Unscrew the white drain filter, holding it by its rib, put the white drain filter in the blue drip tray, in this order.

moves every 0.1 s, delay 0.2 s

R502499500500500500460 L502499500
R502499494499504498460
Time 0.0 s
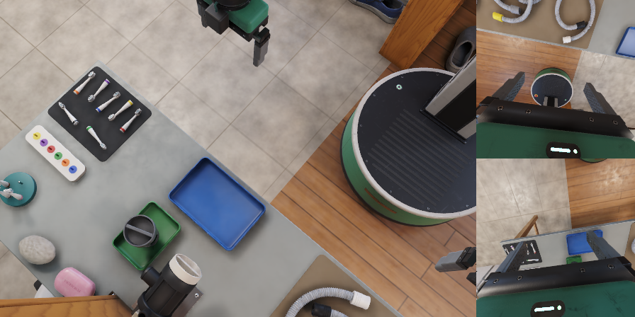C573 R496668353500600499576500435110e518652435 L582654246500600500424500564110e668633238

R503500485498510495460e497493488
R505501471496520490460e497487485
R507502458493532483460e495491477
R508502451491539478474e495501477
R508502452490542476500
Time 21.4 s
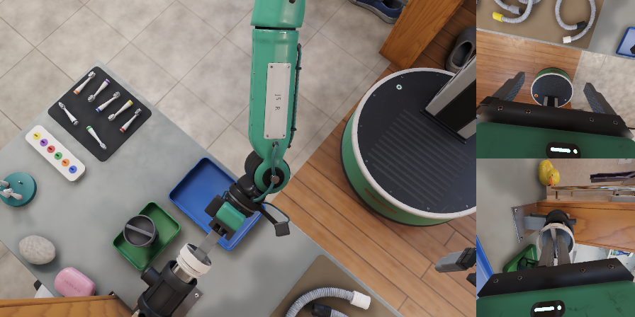C573 R480708262439533428492407464008e521637379 L582654246501600500424500564110e668633238

R517490519488511474500
R513494517488516465500
R510496515490519461500
R507499515493522459500e502489507
R504500514495524461500e501495504
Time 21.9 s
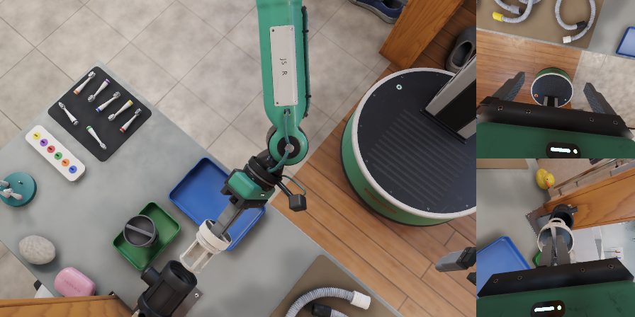C573 R489704275443548433445418488006e518632394 L582654246501600500424500564110e668633238

R502502514498526463500e499503502
R501504515501529463500e499505496
R501505516503532464500
R500506515506534467500
R500508515509534470500
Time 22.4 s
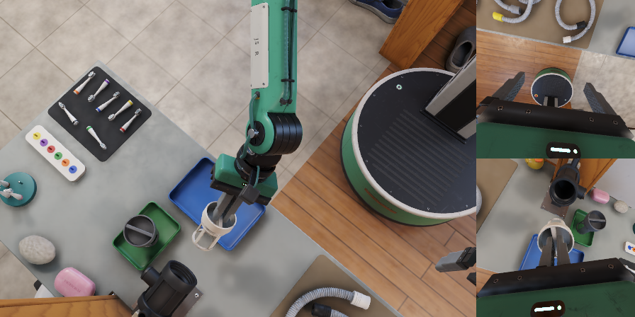C573 R490706283462581455409475532006e518632396 L582654246501600500424500564110e668633238

R500510515512534473500e503507471
R499513515514533476500e504510467
R498518513514525482500e504515467
R499522511513516487500e504518470
R499519507508507493500e503515480
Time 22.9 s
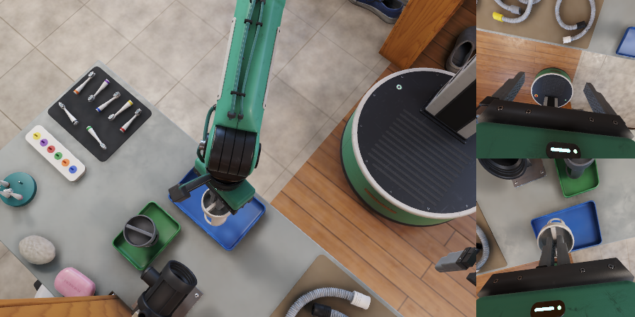C573 R489711290489598487437503578006e519635386 L582654246501600500424500564110e668633238

R500513503502502498500
R501506502
R501501501
hold
hold
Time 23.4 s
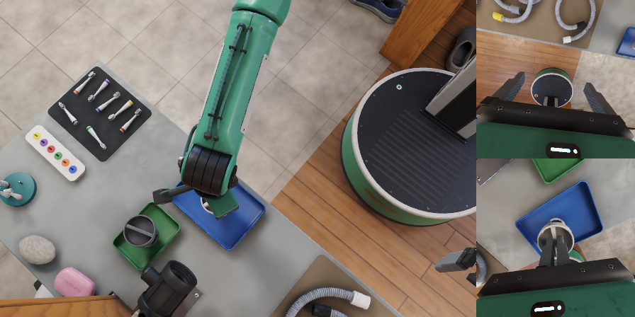C573 R488720293500600500450501586006e520640379 L582654246501600500424500564110e668633238

hold
hold
R502498500
R503498500
hold
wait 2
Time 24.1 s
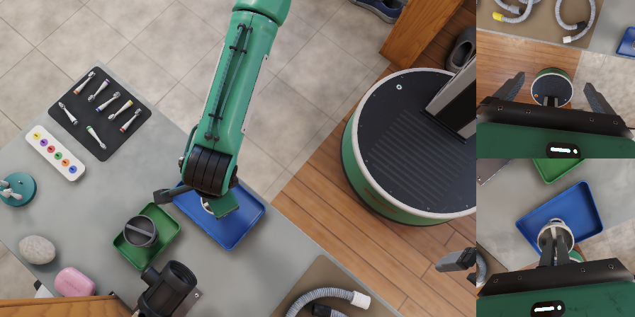C573 R488720293500600499450501586006e520640379 L582654246501600500424500564110e668633238

R501500500
R501502500
R501503500
R501499500
hold
R501499501
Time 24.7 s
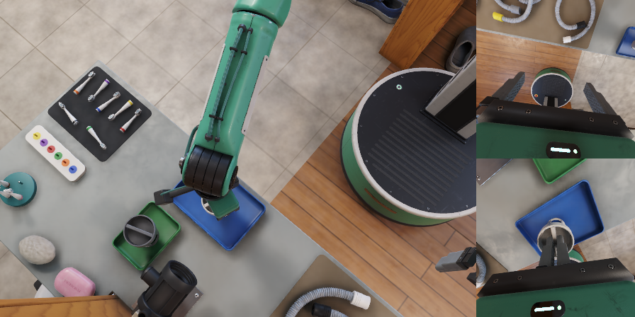C573 R488720293500600499450501586006e520641378 L582654246500600500424500564110e668633238

hold
hold
hold
R501499501500500500516
hold
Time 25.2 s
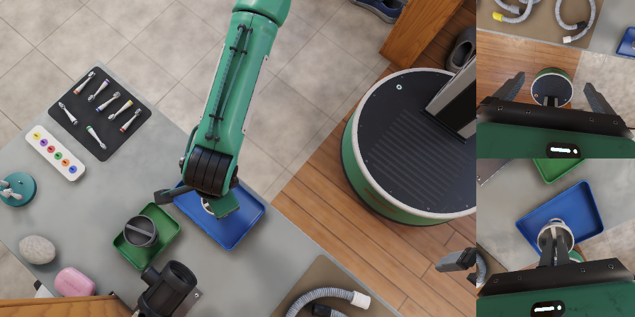C573 R488720293500600499450501586006e520641379 L582654246501600500424500564110e668633238

hold
R502498500
hold
R501492500
R501484500
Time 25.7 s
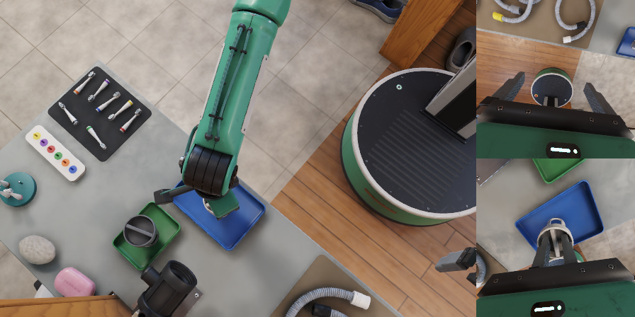C573 R488720293500600499450501586022e520641379 L582654246501600500424500564110e668633238

R501473501
R502463500500500500540
R501457500500500500540e505481497
R501458501501500500540
R502462500501500501540
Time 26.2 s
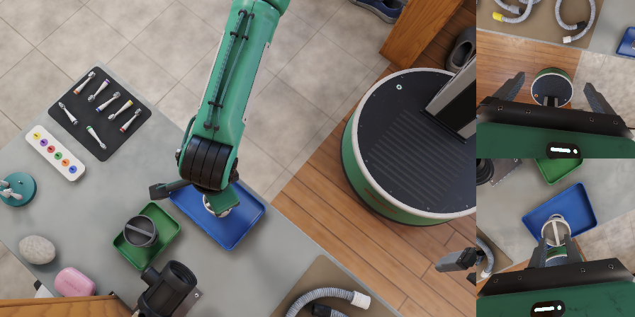C573 R488708293500600499450501586043e520637380 L582654246501600500424500564110e668633238

R502469500500500500538
R501477500
R501487501500500500500
R501493500
hold
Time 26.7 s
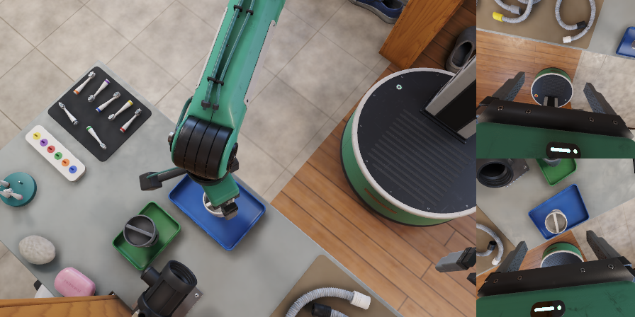C573 R488691293500600499450500586110e522629381 L582654246501600500424500564110e668633238

R502498500
hold
hold
hold
hold
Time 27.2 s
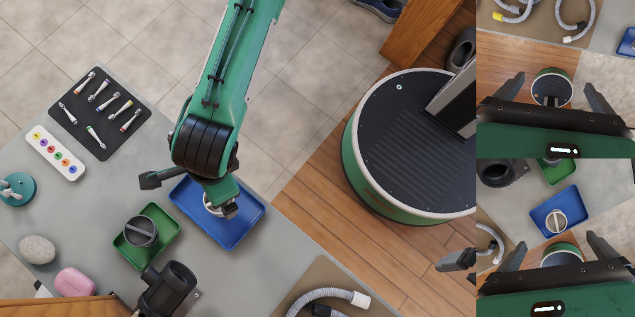C573 R488690293500600500450500586110e522628381 L582654246501600500424500564110e668633238

hold
hold
hold
hold
hold
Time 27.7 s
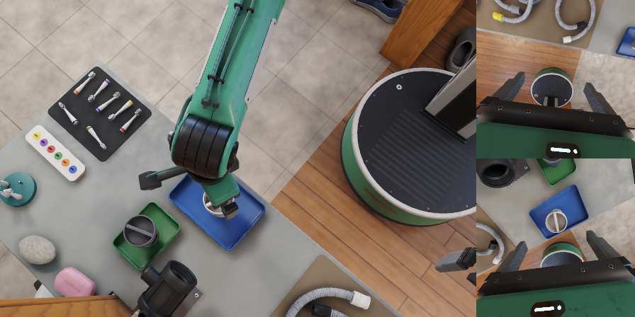C573 R488690293500600500450500586110e522628381 L582654246501600500424500564110e668633238

done
